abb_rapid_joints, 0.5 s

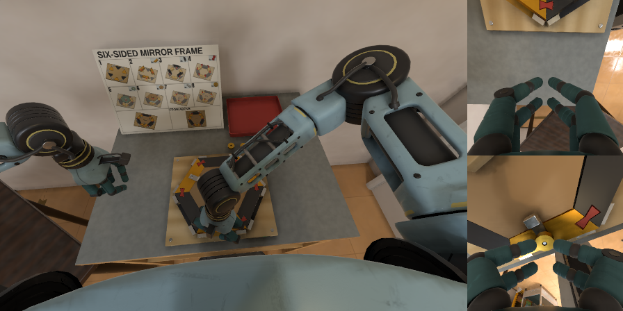R joints 95 6 -119 121 85 -55 -130, 218 30 39, -14 8 -99, -45 -90 0, 20, tips 18 -18 109, 19 18 109, -19 18 109, -19 -18 109. L joints 117 83 -124 135 -93 83 -128, 340 290 140, 0 0 -100, -100 -1 0, 7, tips 19 12 131, 19 -11 131, -19 -12 131, -19 11 131. Torso joints 753. Base. Head -5 58. Camera 122 -4 588, 53 -5 -85, -9 -100 0
T_ROB_R: MoveAbsJ [94.8,5.8,-119.5,121.5,84.6,-55.4,-129.5], vmax, fine, tool0;
T_ROB_R: g_MoveTo 19.5;
T_ROB_R: Set_thumb [18.4,-18.0,109.3];
T_ROB_R: Set_index [18.6,17.8,108.7];
T_ROB_R: Set_middle [-18.6,18.4,109.0];
T_ROB_R: Set_ring [-18.6,-18.1,109.1];
T_ROB_L: MoveAbsJ [117.0,83.5,-124.2,135.2,-93.2,82.5,-128.3], vmax, fine, tool0;
T_ROB_L: g_MoveTo 7.0;
T_ROB_L: Set_thumb [18.6,11.9,131.3];
T_ROB_L: Set_index [18.6,-11.2,130.8];
T_ROB_L: Set_middle [-18.6,-11.6,130.8];
T_ROB_L: Set_ring [-18.6,11.2,130.9];
Set_torso [752.9];
Set_base [0.0,0.0,0.0];
Set_head [-5.1,58.0];

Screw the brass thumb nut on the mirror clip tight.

T_ROB_R: MoveAbsJ [94.0,6.2,-119.8,122.0,79.3,-54.4,-102.0], vmax, fine, tool0;
T_ROB_R: g_MoveTo 3.6;
T_ROB_R: Set_thumb [18.4,-15.2,107.2];
T_ROB_R: Set_index [18.6,13.5,106.8];
T_ROB_R: Set_middle [-18.6,14.1,107.0];
T_ROB_R: Set_ring [-18.6,-13.8,107.1];
T_ROB_L: MoveAbsJ [117.0,83.4,-124.1,135.1,-93.1,82.5,-128.2], vmax, fine, tool0;
T_ROB_L: g_MoveTo 7.3;
T_ROB_L: Set_index [18.6,-11.6,130.9];
T_ROB_L: Set_middle [-18.6,-11.9,131.0];
T_ROB_L: Set_ring [-18.6,11.6,131.1];
Set_base [0.0,0.1,0.0];
